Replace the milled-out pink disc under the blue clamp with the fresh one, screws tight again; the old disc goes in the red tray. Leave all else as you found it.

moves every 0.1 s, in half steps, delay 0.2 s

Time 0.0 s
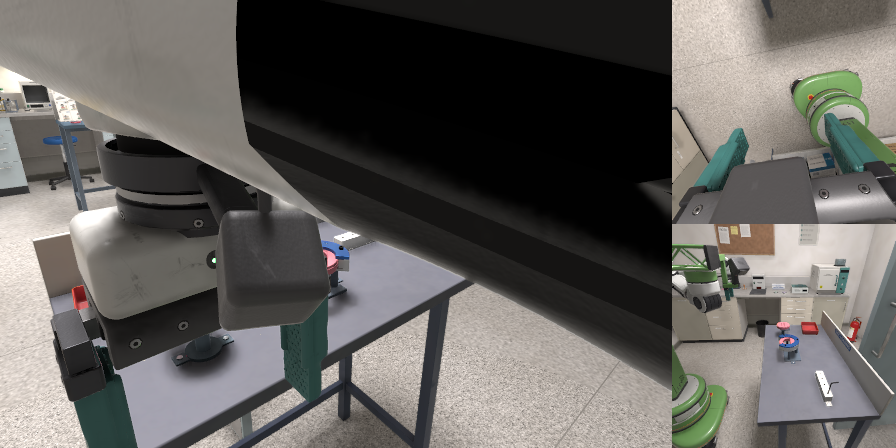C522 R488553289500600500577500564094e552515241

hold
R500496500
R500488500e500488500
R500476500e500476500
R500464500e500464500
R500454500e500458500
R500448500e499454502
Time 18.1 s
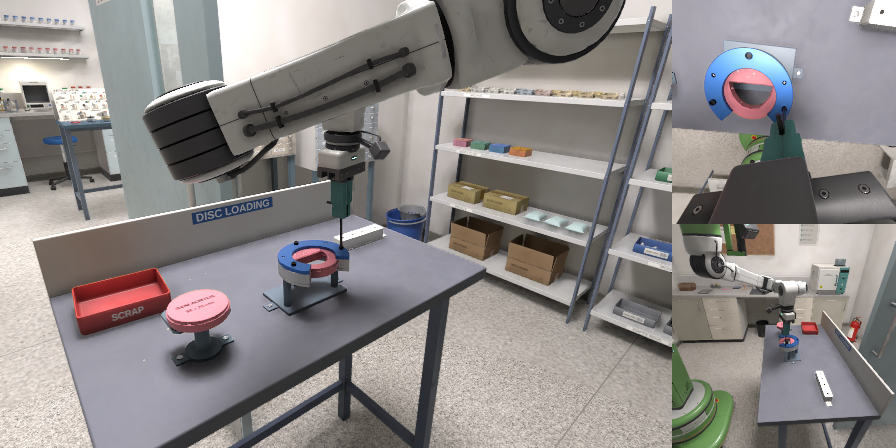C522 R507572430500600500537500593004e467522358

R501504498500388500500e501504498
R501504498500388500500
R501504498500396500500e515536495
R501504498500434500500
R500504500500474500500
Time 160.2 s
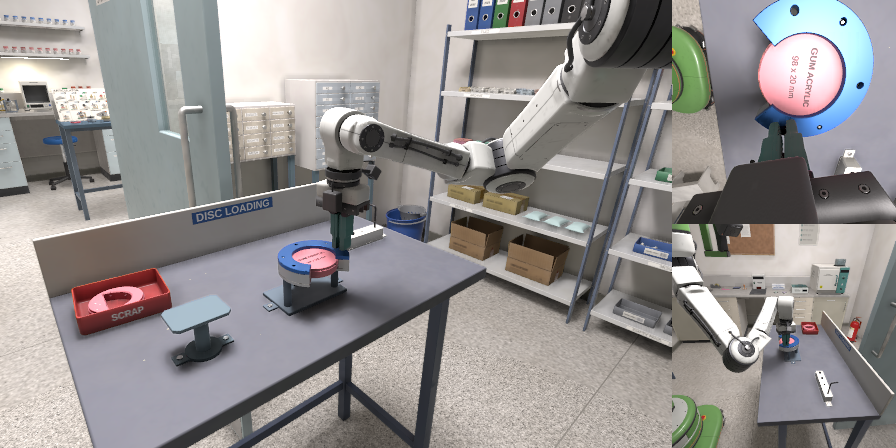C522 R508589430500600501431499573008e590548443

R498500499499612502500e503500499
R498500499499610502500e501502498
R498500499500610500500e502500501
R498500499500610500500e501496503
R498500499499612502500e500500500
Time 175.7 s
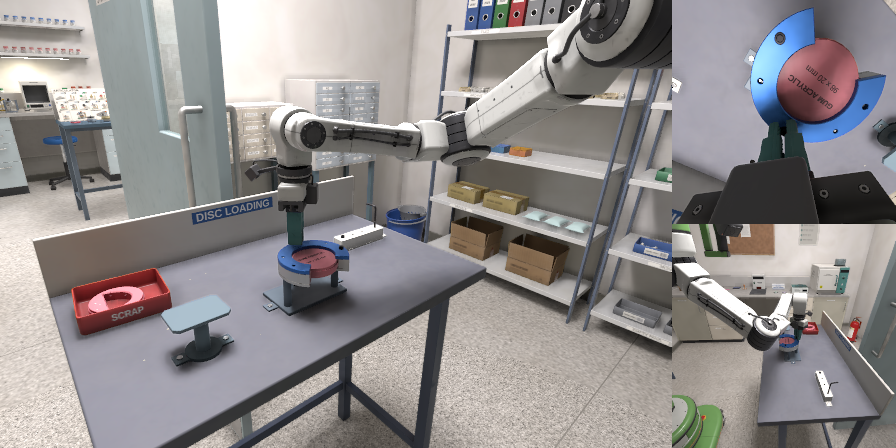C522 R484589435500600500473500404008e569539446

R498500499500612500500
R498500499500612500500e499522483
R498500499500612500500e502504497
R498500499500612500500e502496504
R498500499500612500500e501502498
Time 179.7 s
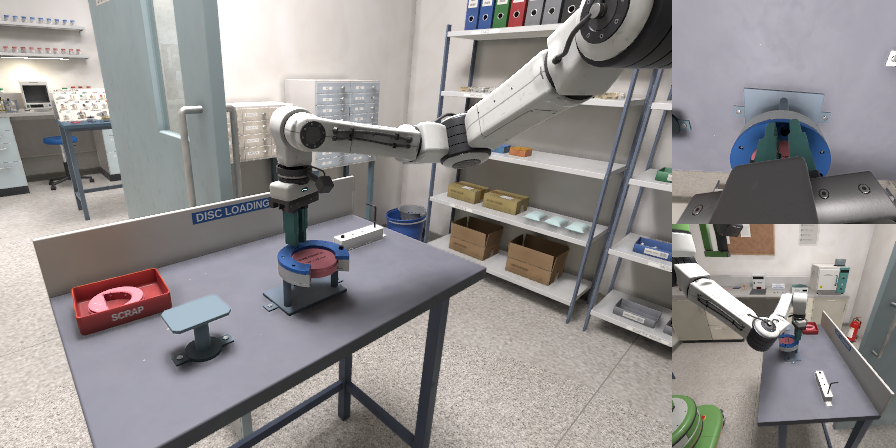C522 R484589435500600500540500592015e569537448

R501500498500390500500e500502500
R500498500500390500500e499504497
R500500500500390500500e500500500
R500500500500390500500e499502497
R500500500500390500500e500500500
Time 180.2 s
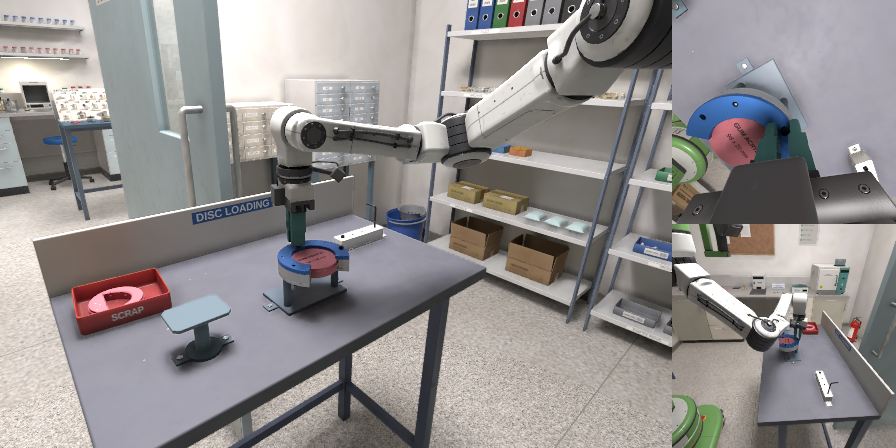C522 R484589435500600500444500583015e569537448

R501498498500390500500e500500500
R500498500500390500500e500502500
R500500500500390500500e500500500
R500500500500390500500e501504498
R500500500500390500500e502498501
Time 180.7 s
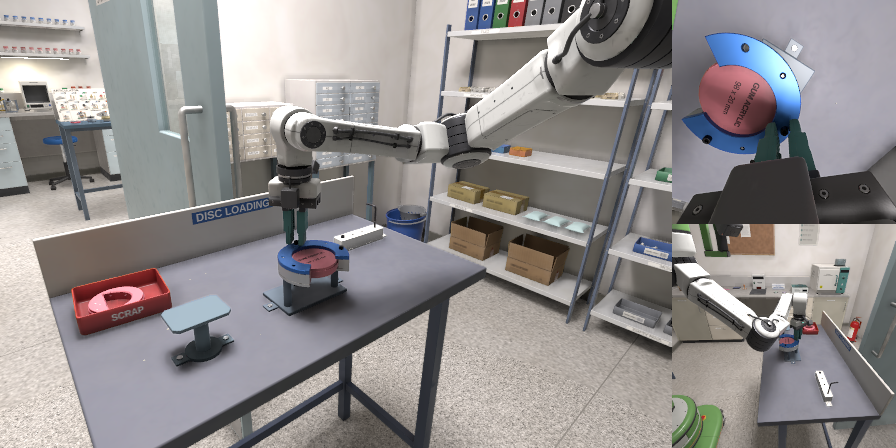C522 R484588435500600500400500507015e569537448

R501500498500390500500e502500501
R500498500500390500500e501502498
R500498500499396502500e503502499
R500500500499434502500
R500500500500476500500
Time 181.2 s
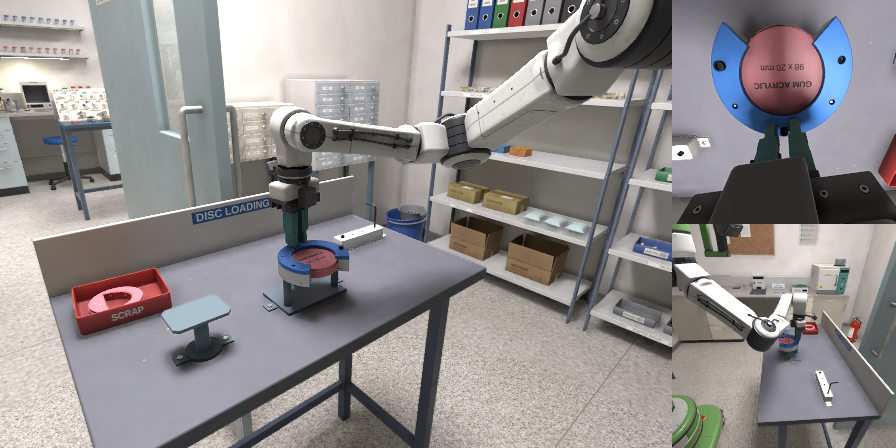C522 R484588435500600500449500414015e569537448

hold
R500498500500500500500
hold
R500500500500500500485
hold
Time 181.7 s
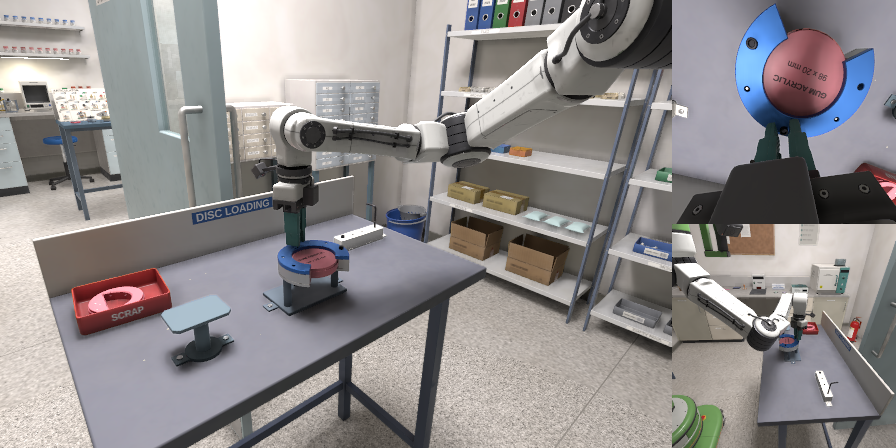C522 R484589435500600500467500406015e569537448

hold
hold
hold
hold
R501498498500508500500
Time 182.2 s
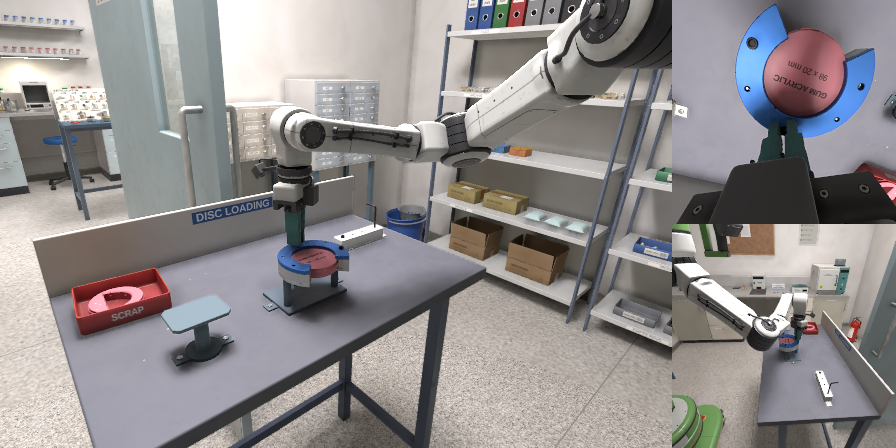C522 R484589435500600500467500406008e569537448

R501498498502544501500
R501498498500584500500e500536477
R501498498500606500500
R501498498500612500500
R501498498500612500500e497522479
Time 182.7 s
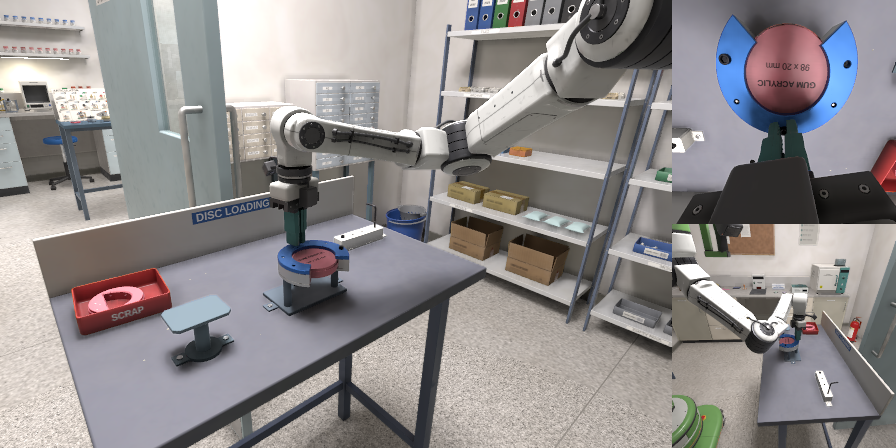C522 R484589435500600500425500434008e569543444

R501498498500612500500e499506494
R501498498500610500500e498504496
R501498498498610499500e498500499
R499498497498610499500e498504496
R499500497500612500500e498502499
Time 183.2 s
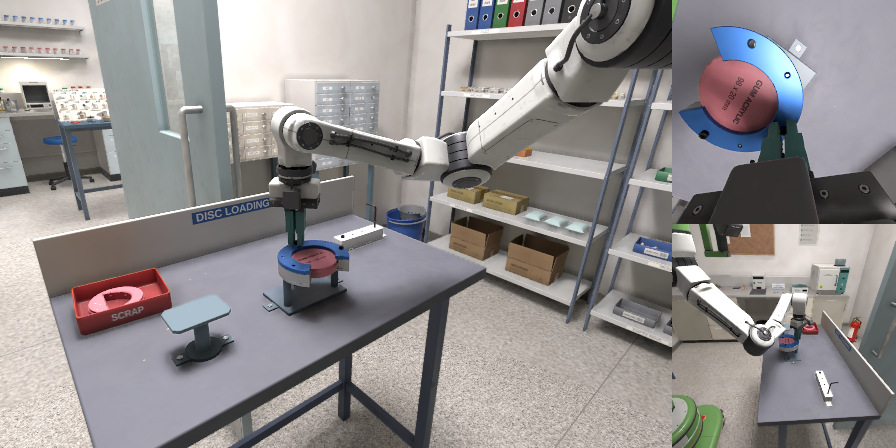C522 R484589435500600500404500529008e568546442

R498498499500612500500e501496503
R498498499499610502500e500500500
R498498499499610502500e501502498
R498498499499610502500e501496503
R498498499499612502500e500500500
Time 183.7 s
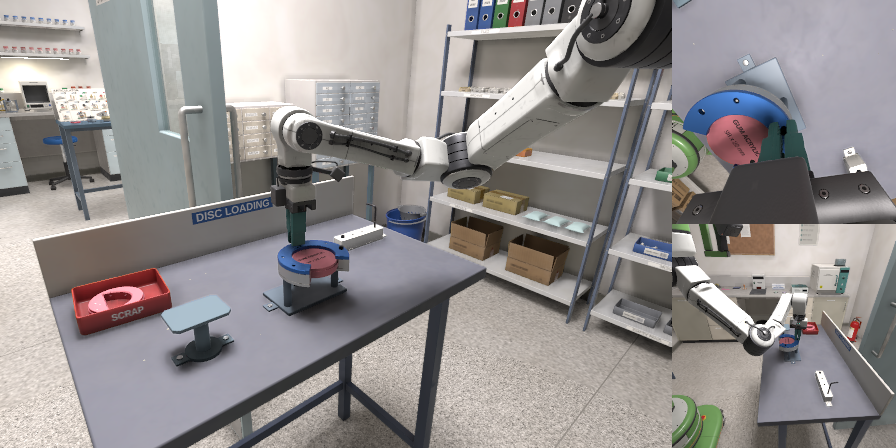C522 R484589435500600500474500596008e568546441

R498498499500612500500e498502499
R498498499500610500500e501496503
R498498499499610502500e500500500
R497498501499612502500e501502498
R497498501500612500500e501498503
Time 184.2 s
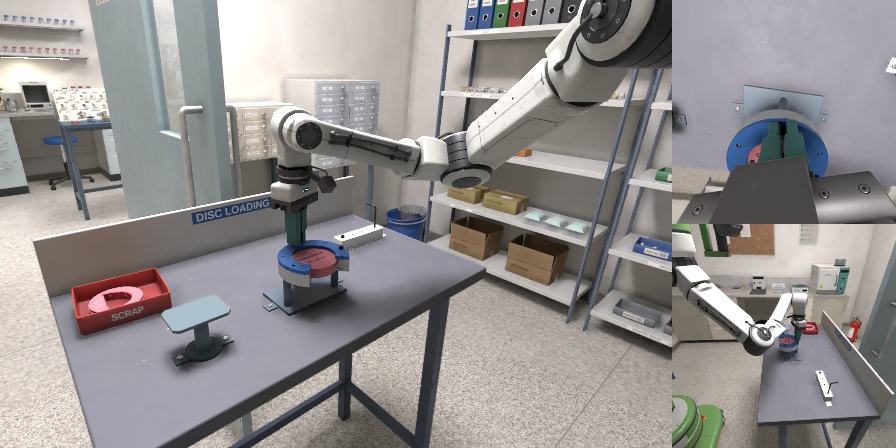C522 R484589435500600500560500580008e568546442

R497498501500610500500e500500500
R499498502502610501500e501502498
R499498502502612501500e502496504
R499498502502612501500
R500498500500610500500e498524477
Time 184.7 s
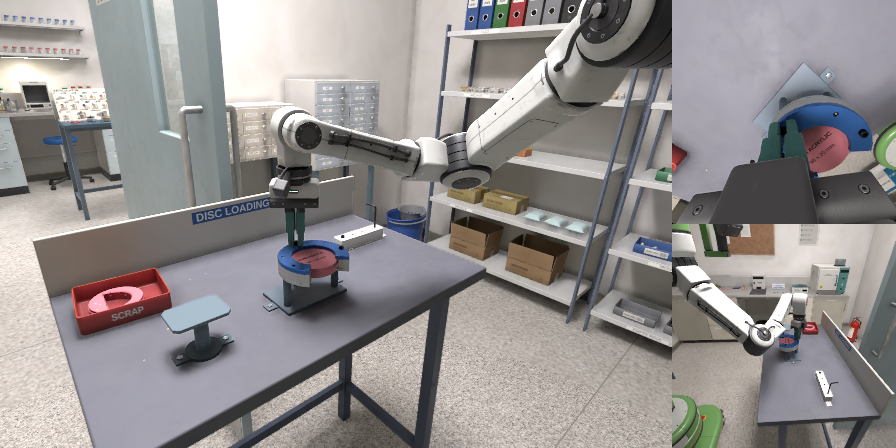C522 R484589435500600500600500491008e568546441

R500498500500604500510
R500498500500566500507
hold
R500498500502504501500
hold
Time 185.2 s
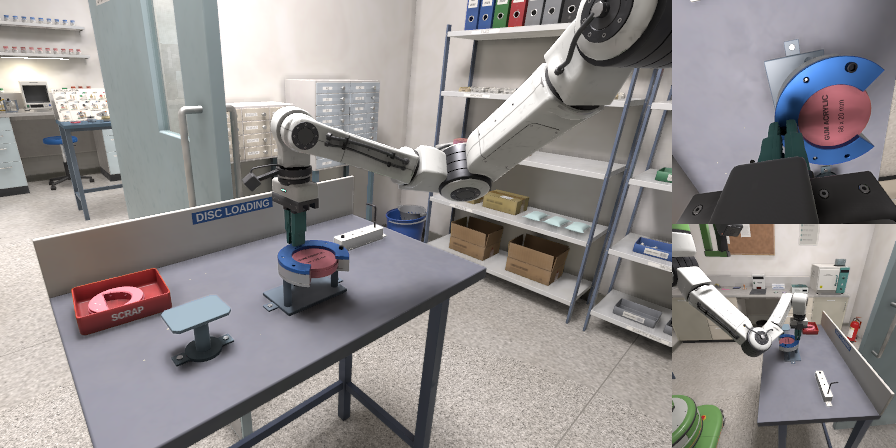C522 R484589435500600500563500422011e567551437

hold
R500500500498492499500
R500500500500456500500
R500500500500420500500
R503500499500400500500
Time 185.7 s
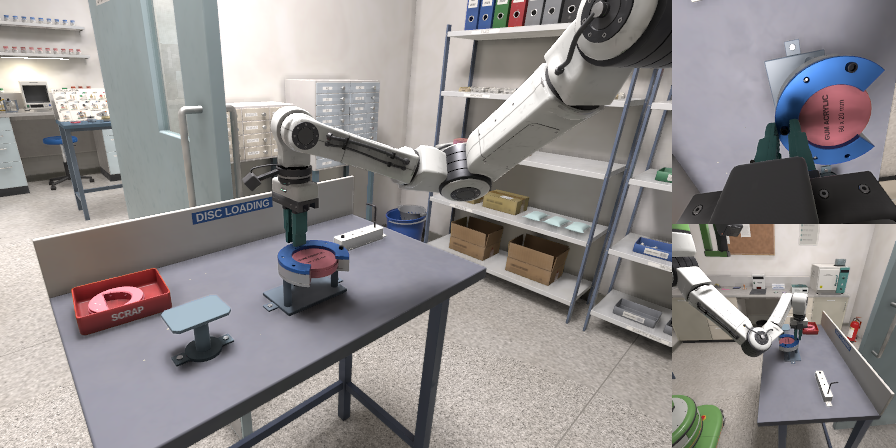C522 R484589435500600500567500426015e567551437

R500498500500396500500
R500498500500396500500
R500498500500396500500
R502500501498396499500e502470523
R500500500498396499500e501488510
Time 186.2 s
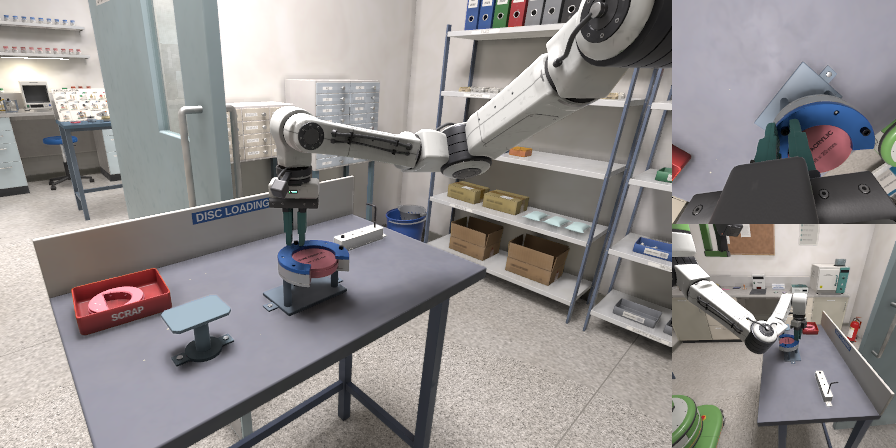C522 R484589435500600501599500517015e569539446

R500500500500396500500e500494504
R501498498500396500500e502498501
R501498498500396500500e501502498
R500500500500396500500e500500500
R500500500500396500500e499504497
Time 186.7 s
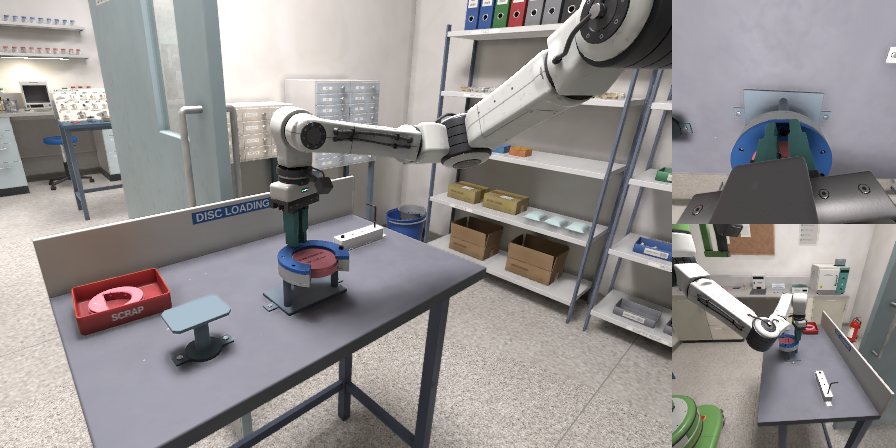C522 R484589435500600500543500590015e569538448

R500498500500396500500e499496502
R501498498500396500500e500500500
R500498500500396500500e500500500
R500500500500396500500e499504497
R500500500500396500500e501494503
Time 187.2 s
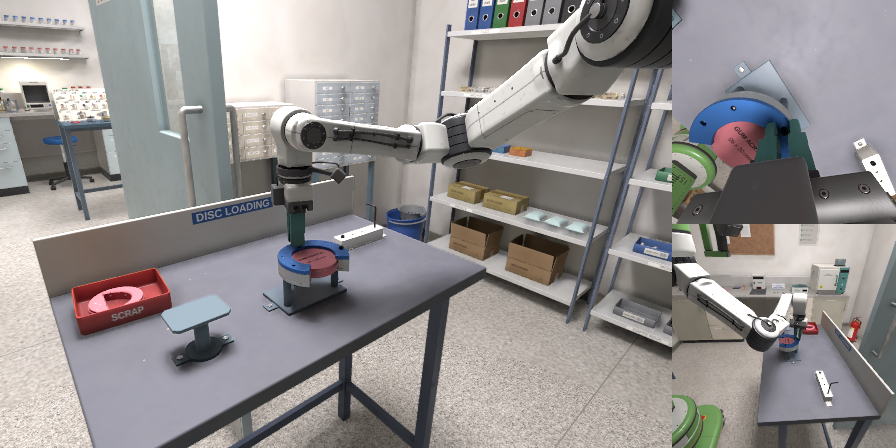C522 R484589435500600500452500588015e569538448

R501500498500396500500e501498503
R500498500500396500500e501504498
R500498500500396500500e500502500
R500500500502404501500e500506496
R500500500500438500500e500510493
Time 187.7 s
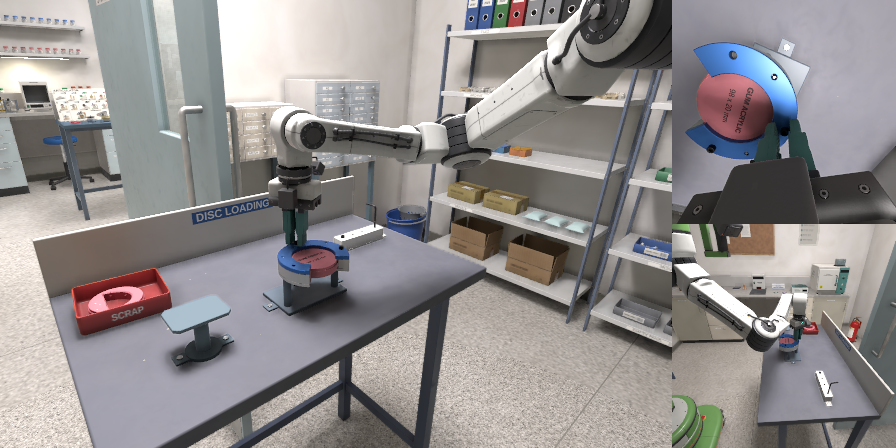C522 R484589435500600500401500512015e569537448

R500500500500476500500
hold
hold
R501498498500500500485
hold
hold
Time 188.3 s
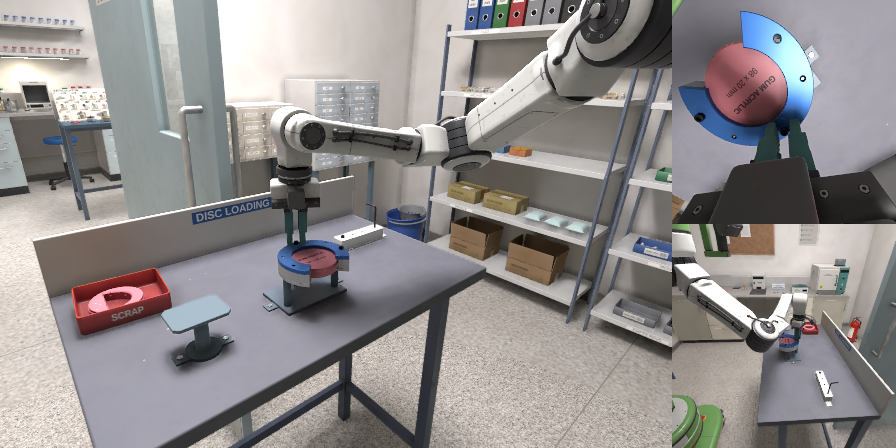C522 R484589435500600500401500484015e569539447

hold
hold
R500500500
R500500500500508500500
R500500500500544500500
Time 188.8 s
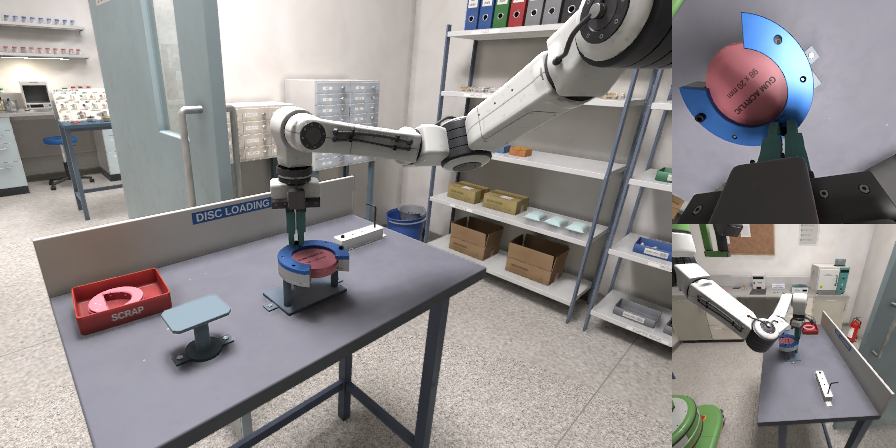C522 R484589435500600500401500484008e569539447

R500500500500582500500
R500500500500600500500e499542468
R500500500500604500500e498530477
R500500500500604500500e499516487
R500500500500604500500e501500498
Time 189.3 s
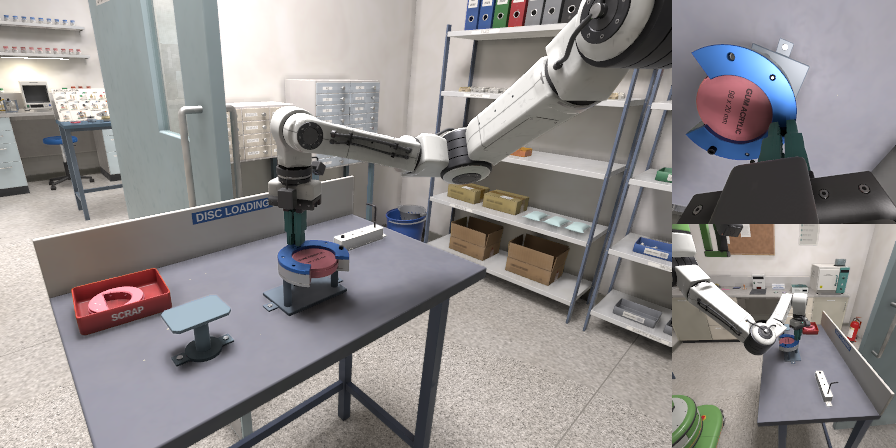C522 R484589435500600500413500550008e568545442

R500500500500604500500e501502498
R500500500500604500500e500502500
R500500500500606500500e502500501
R500500500500606500500e500504496
R501500498500604500500e501500498
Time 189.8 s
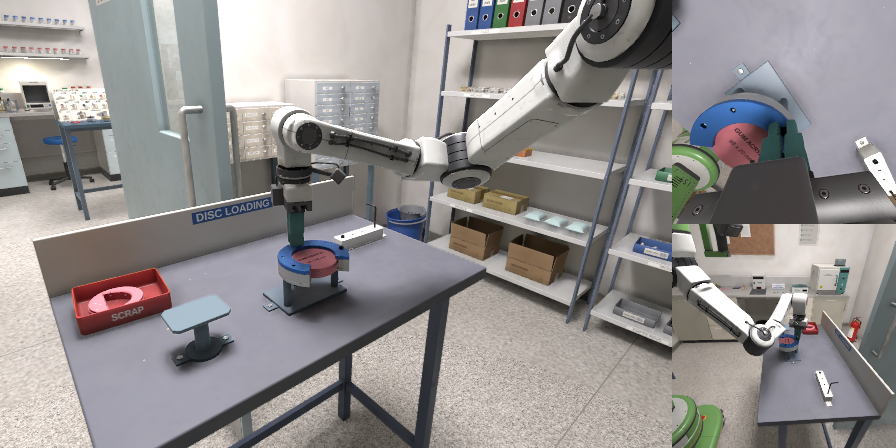C522 R484589435500600500491500600008e568546442

R501500498500604500500e501494506
R501500498500604500500e502500501
R501500498500604500500e502500501
R501500498500604500500e501502498
R501500498500604500500e501502498
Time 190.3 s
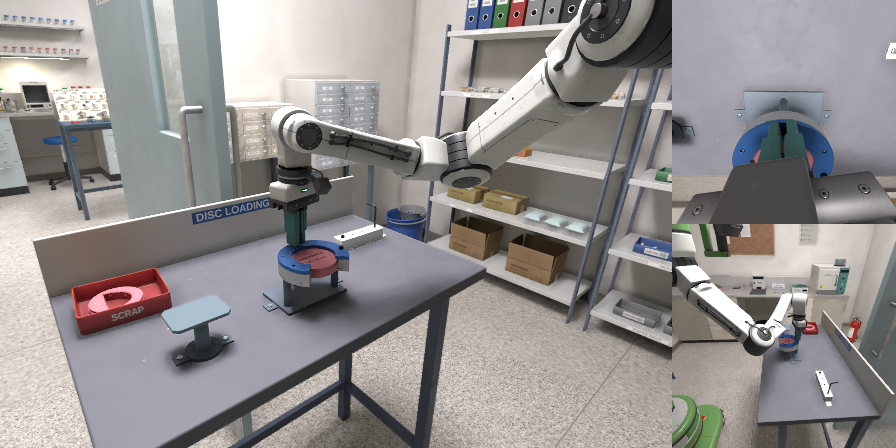C522 R484589435500600500576500565008e568546442

R501500498499604502500e500500500
R501500498499604502500e499504497
R501500498499606502500e500502500
R499500497499606502500
R499500497499604502500
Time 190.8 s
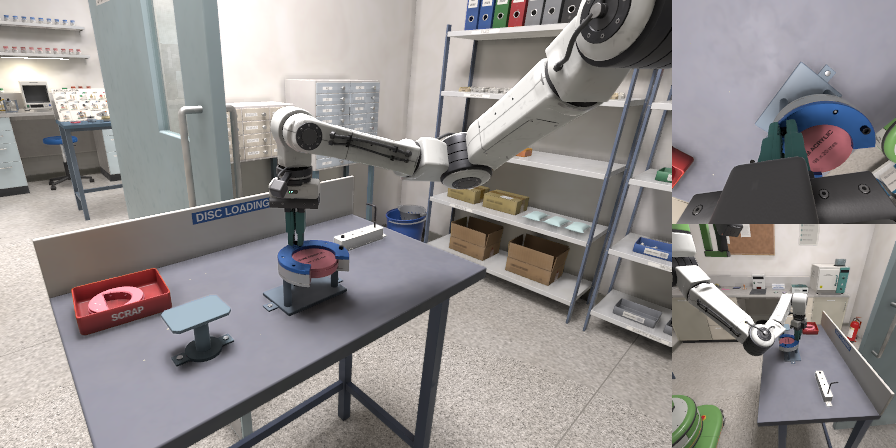C522 R484589435500600500597500475008e568546442

R499500497500596500514
R498500499500562500500
R498500499499524502500
hold
hold
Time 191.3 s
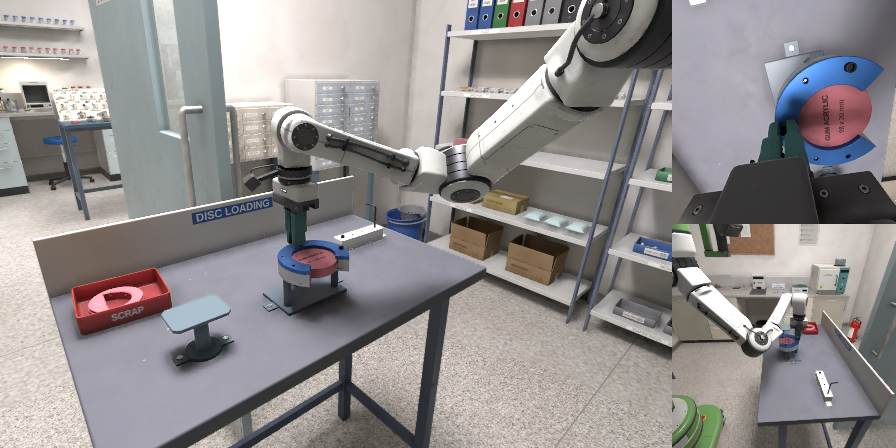C522 R484589435500600500561500421008e567552436

hold
hold
hold
R502474504e504470528
R506452509500496500500e505454541
R515456526500480500500
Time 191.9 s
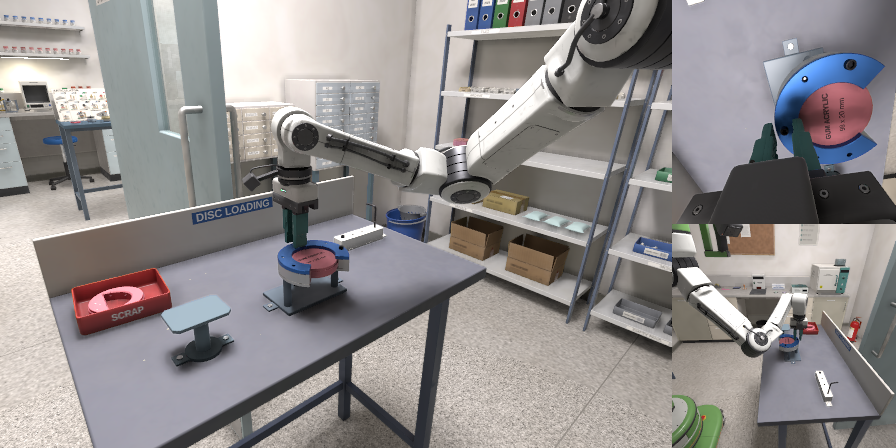C522 R484589435500600500561500421022e567552436

R521478539498458499500
R527498555500430500500
R529508558500410500500
R529514556500404500500e535474527
R526514549500402500500e531478522
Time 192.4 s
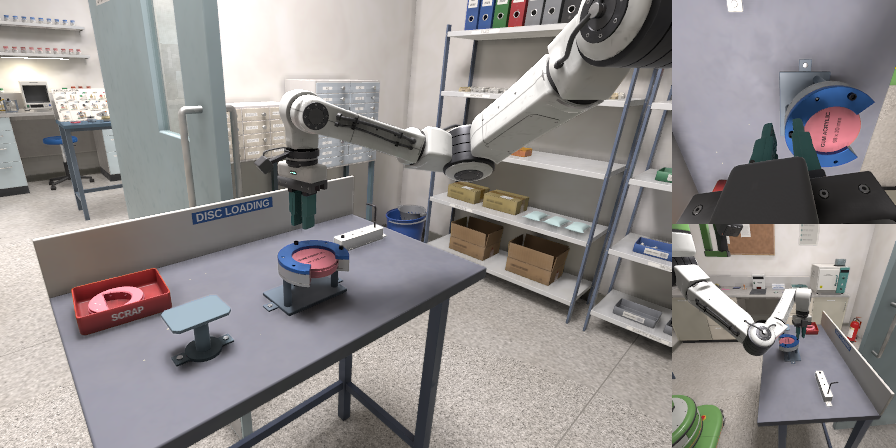C522 R489582445500600500587500450022e574540448

R524514545500400500500
R524512545500398500500
R523514543500398500500e523476517
R521514542500400500500e521500501
R520514540500402500500e517504499
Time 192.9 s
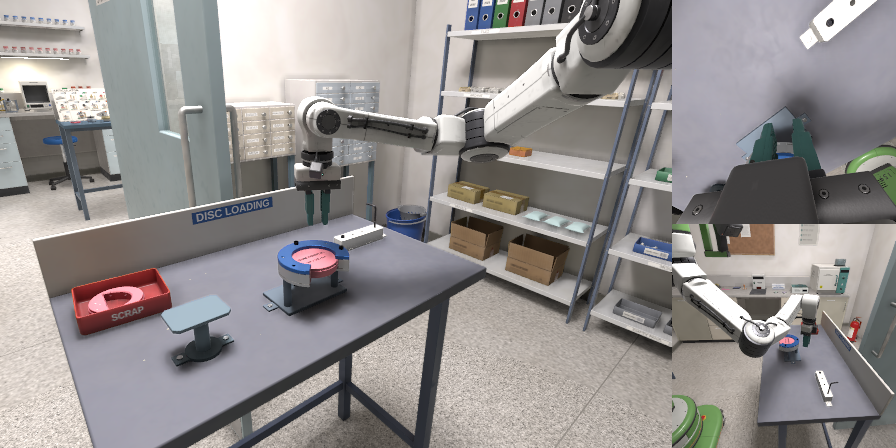C522 R496586458500600500593500538022e582533453

R520514540500402500500e515506498
R521514542500402500500e517496503
R523514543502402501500e516502501
R525514546502402501500e517496503
R524518548500402500500e516486508
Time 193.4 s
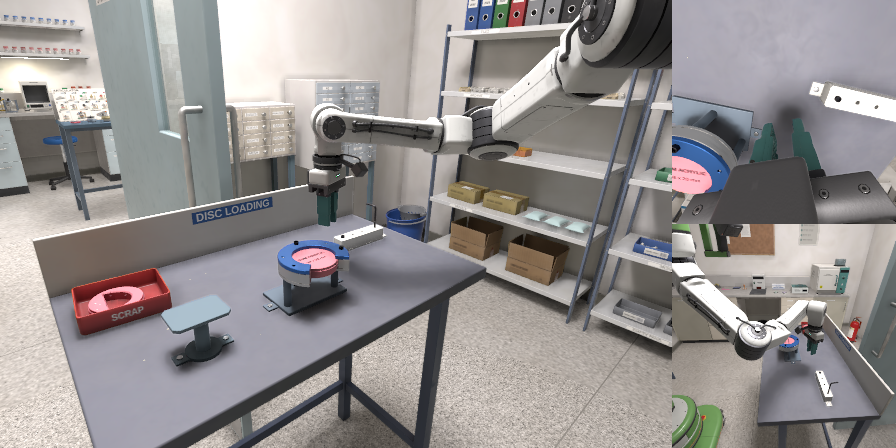C522 R501590469500600499528501596022e586533453

R527518555500404500500e512500500
R529520558502412501500e508530484
R526532549502432501500e499548471
R518546535500462500500e490548470
R510552518501484498500e489534476
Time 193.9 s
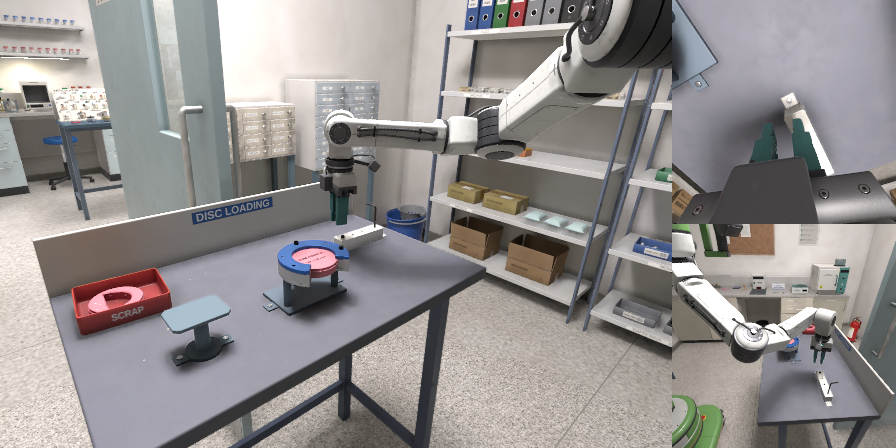C522 R508595483499600500448500585022e589537451

R504548505
R500534500502500501478
R500516500
R500502500500500500500
hold
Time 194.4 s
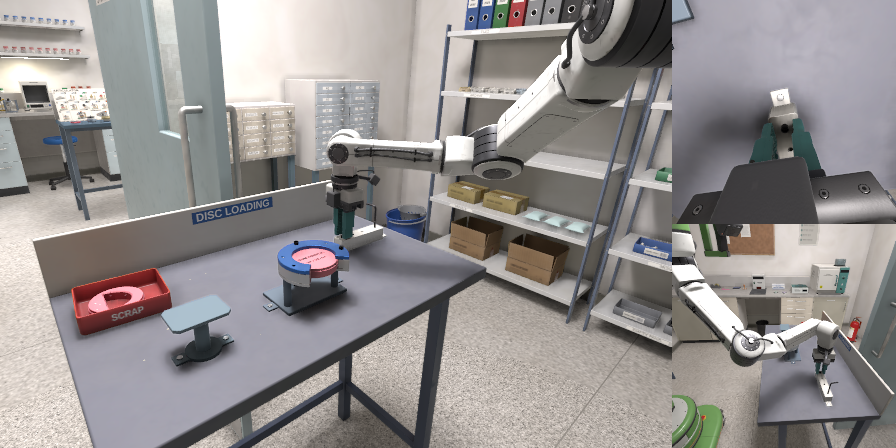C522 R510607486500600500438500579022e587543447

hold
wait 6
R499500497
hold
hold
R499474497
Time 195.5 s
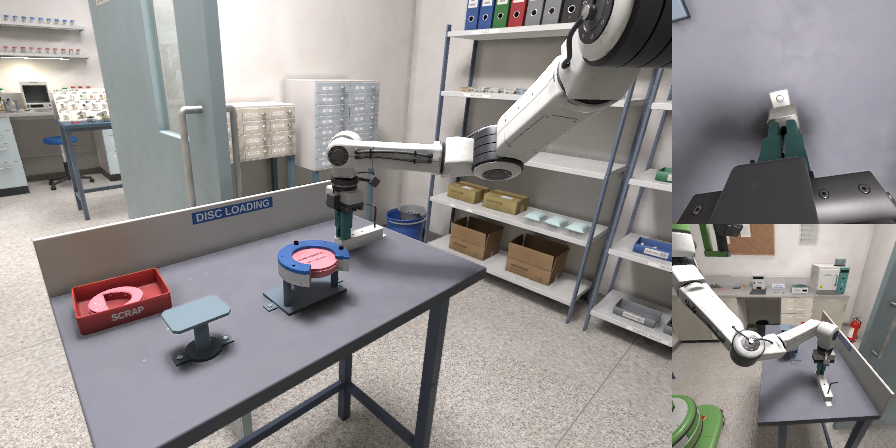C522 R510607486500600500438500579008e587543447

R498446492500498500500
R493432477500490500500
R488438459500476500500
R477446434498450499500
R473452415498424499500e496484510
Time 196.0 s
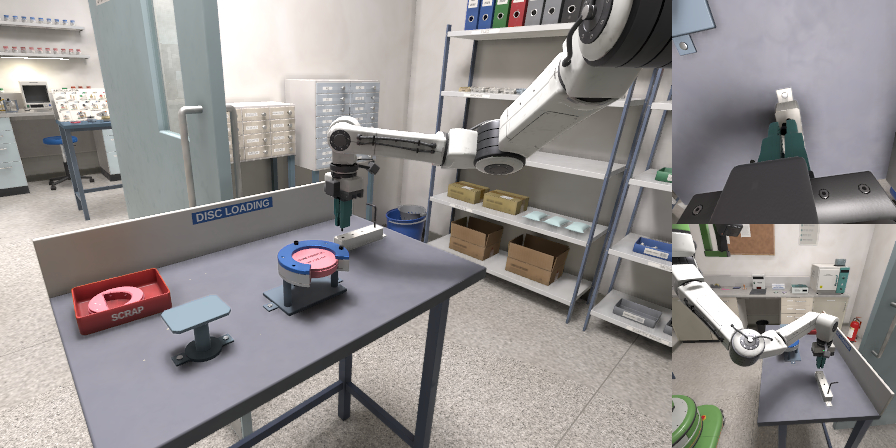C522 R509595481500600500432499573008e589539450

R471458411500406500500e493482512
R472464416500398500500e487490506
R475468423498396499500e482494503
R476472426498398499500e480486506
R478474430500396500500e477498500
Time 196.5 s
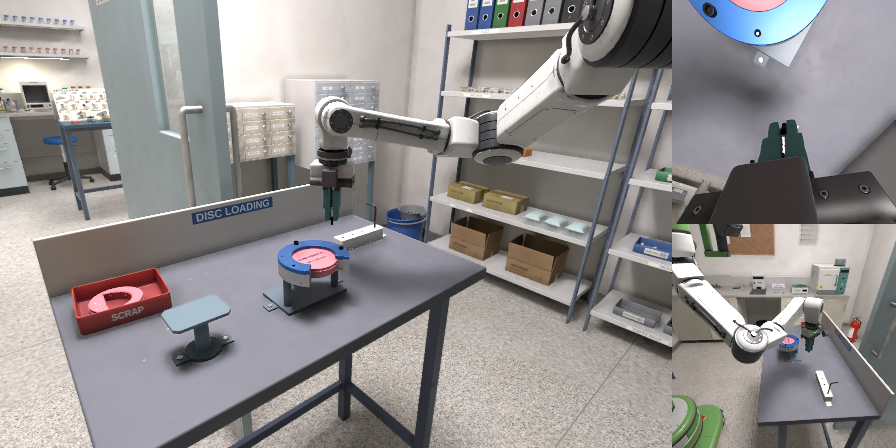C522 R501584460500600500400500499008e586536452

R478478430500396500500e474496500
R476482429500396500500e472484506
R476484429500396500500e468494499
R475486423497396501500e464500494
R474488418498396499500e458486500
